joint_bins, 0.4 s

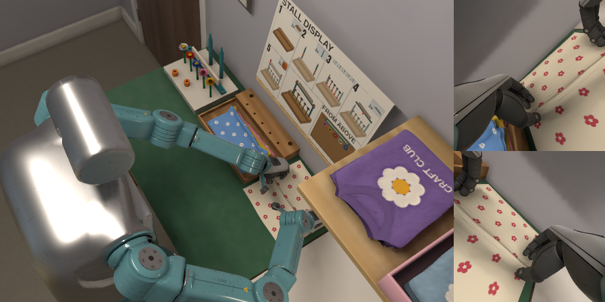R joints 63 39 -82 76 34 -46 59, 594 -250 15, 0 0 -100, 100 -2 0, 28, tips 14 20 125, 21 62 126, 4 63 125. L joints 62 -11 -75 39 19 -55 64, 599 -51 16, 0 0 -100, -100 2 0, 23, tips 15 -29 125, 21 -70 126, 4 -63 125. Torso joints 314. Base. Camera 63 -550 1399, 28 42 -86, 85 -53 2

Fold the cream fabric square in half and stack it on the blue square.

128 128 128 127 128 129 128 47 128 128 128 128 122 128 128 123 128 128 128 128 128 128 128 128 32 128 123 128 128 128 128 128 133 128 128 128 128 128
